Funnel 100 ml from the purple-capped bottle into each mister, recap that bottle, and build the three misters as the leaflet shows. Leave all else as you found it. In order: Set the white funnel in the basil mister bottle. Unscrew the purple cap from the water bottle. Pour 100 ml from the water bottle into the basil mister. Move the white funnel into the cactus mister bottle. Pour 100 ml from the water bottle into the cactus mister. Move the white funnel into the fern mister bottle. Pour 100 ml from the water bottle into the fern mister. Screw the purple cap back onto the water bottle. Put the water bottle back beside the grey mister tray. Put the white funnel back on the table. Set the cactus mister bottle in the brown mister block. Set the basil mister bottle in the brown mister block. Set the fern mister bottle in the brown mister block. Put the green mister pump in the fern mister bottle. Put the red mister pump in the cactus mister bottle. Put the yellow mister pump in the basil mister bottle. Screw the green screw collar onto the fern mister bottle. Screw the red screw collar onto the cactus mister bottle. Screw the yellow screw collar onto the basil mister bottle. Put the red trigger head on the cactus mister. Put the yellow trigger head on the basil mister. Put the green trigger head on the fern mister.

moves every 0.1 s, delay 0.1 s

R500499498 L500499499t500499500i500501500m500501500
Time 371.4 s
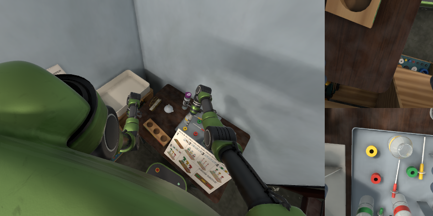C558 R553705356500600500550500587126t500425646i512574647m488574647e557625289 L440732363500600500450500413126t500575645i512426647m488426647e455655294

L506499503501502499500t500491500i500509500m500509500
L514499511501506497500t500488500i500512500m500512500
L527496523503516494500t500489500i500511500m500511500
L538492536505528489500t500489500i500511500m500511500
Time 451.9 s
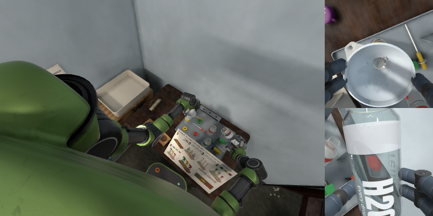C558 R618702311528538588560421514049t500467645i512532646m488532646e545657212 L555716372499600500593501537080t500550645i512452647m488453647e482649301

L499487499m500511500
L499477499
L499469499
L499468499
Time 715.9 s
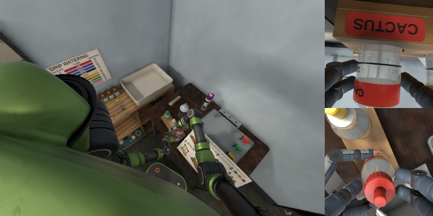C558 R534727339503600505590495543039t500471645i512528646m488527646e551647260 L532744338576542550445500584049t500532645i512467647m488466646e448657268

R500498497498423500500
R500498497498423499500
R501498497499423499500
R501498497499424499500
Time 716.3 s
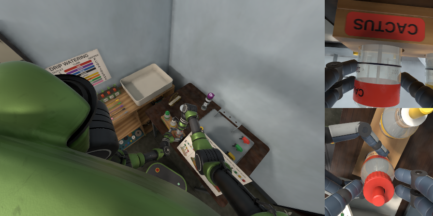C558 R534727339499600506539495592039t500471645i512528646m488527646e548642269 L532744338576542550445500584049t500532645i512467647m488466646e448657268

R501498497499424499500
R501498498499423498500
R501499498499423498500
R502499498499423498500
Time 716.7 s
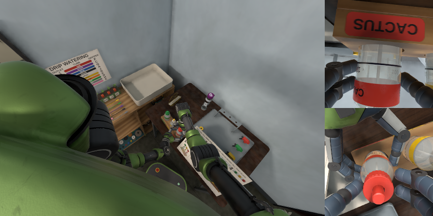C558 R534727338495600503449495586039t500471645i512528646m488527646e542639272 L532744338576542550445500584049t500532645i512467647m488466646e448657268

R502499499500424498500
R502499499500428498500t500503500i500496500m500497500
R502498499501443496500t500504500m500496500
R501497499502461494500t500504500i500496500
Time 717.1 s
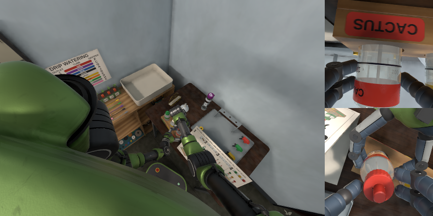C558 R534727339495600499406496533037t500472645i512526646m488526646e541643266 L532744338576542550445500584049t500532645i512467647m488466646e448657268

R500497499502479495500t500504500i500496500m500496500
Rt500504500i500496500m500496500
Rt500501500i500496500
Rt500504499i500497499
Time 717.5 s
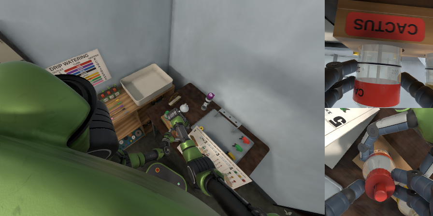C558 R534726339500600500400500508030t500476645i512523647m488522646e540646260 L532744338576542550445500584049t500532645i512467647m488466646e448657268

Rt500515495i500489497m500490497
Rt500525489i500482493m500483494
Rt500526488i500480493m500481493
Rt500525489i500478492m500480493
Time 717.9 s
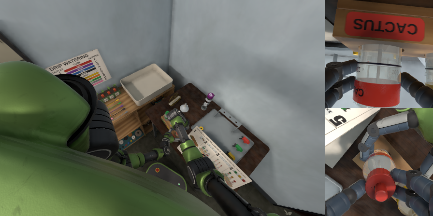C558 R534726339500600500400500508026t500479644i512522646m488521646e540647260 L532744338576542550445500584049t500532645i512467647m488466646e448657268

hold
hold
R501499499
hold
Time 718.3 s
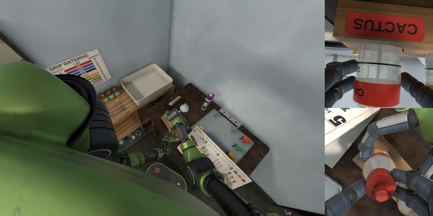C558 R534726339500600500400500508026t500479644i512522646m488521646e540647260 L532744338576542550445500584049t500532645i512467647m488466646e448657268

R502498499 L501500499
Lt500473492i500524493m500524493
hold
hold
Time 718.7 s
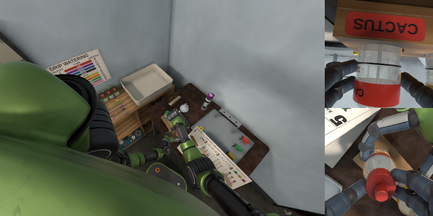C558 R535726339500600500400500508026t500479644i512522646m488521646e540647260 L533744338576542550445500584049t500532645i512467647m488466646e448657268

hold
R501499499500510500500
R501499498500521500500
R500499499500539500500
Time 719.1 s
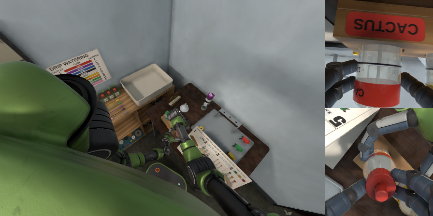C558 R535726339500600500401499512026t500479644i512522646m488521646e540647260 L533744338576542550445500584049t500533645i512467646m488467646e448657268

R500499498500554500500
R500498498500566500500
R500498498499571500500
R500498498499574500500
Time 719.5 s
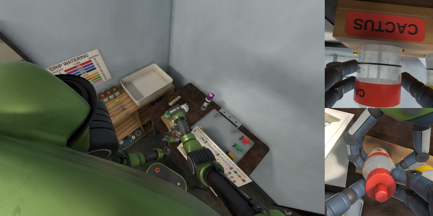C558 R534726339499600502423498564026t500479644i512522646m488521646e540642269 L533744338576542550445500584049t500533645i512467646m488467646e448657268

R500498498498575500500
R500498498499575500500
R500498498499575501500
R499498498499576501500
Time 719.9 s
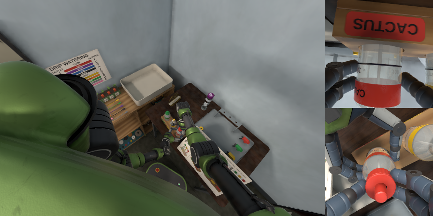C558 R534726338501600502503498600026t500479644i512522646m488521646e545637276 L533744338576542549445500584049t500533645i512468646m488467646e448657268

R499498499499576502500t500524490m500479492
R499499499500576502500
R499499499500576502500
R499498499500576502500
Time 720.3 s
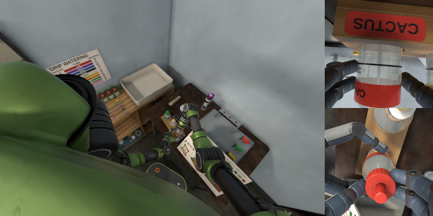C558 R534727339502600501575498566026t500479644i512522646m488521646e550643268 L533744338576542549445500584049t500533645i512468646m488467646e448657268

R499498499501576502500
R499499499501576502500
R500499500501576501500
R500499500501575501500
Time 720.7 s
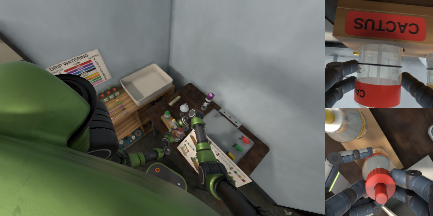C558 R534727339501600500600499500026t500479644i512522646m488521646e552649257 L533744338576542549446500584049t500533645i512468646m488467646e448657268

R500499500502575501500
R500499499502572501500
R500499500502567501500
R500498500503554500500
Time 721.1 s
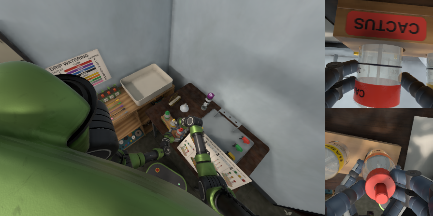C558 R534727339500600498570498428026t500479644i512522646m488520646e551654244 L533744338576542550446499584049t500533645i512468646m488467646e448657268

R500498500503540500500t500519493i500483494m500485494
R500498500502524499500t500506498i500494498m500495498
Rt500499500i500501500m500501500
Rt500498500i500502500m500502500
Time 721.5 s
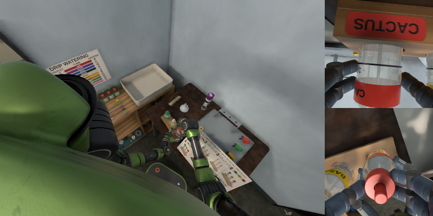C558 R534727339500600500534500406027t500477645i512522646m488521646e550655238 L533744338576542550446499584049t500533645i512468646m488467646e448657268

R500498499501500500500t500498500i500503500m500503500
R500498499501493500500t500497500i500504500m500503500
R500499499500483500500m500503500
R500500499500467500500
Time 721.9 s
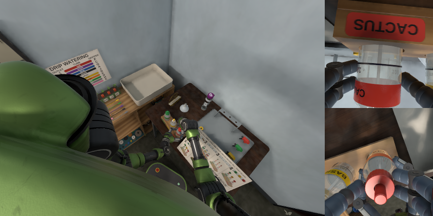C558 R534726339500600500535500406034t500474645i512526646m488525646e550655238 L533744338576542550445500584049t500533645i512468646m488467646e448657268

R500500499500451500500t500499500m500502500
R499500499500438500500t500499500i500501500m500502500
R499499499500430500500t500499500
R499498500501426501500t500499500
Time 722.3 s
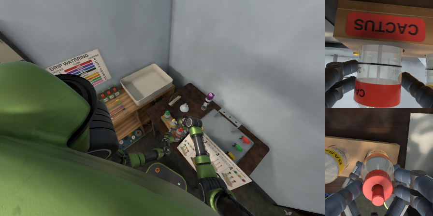C558 R534727339501600499577499436038t500472645i512527647m488527646e551655242 L532744338576542550445500584049t500533645i512468646m488467646e448657268

R499498500500424501500
R499498500500423502500
R499498499499423501500
R499498498499423501500
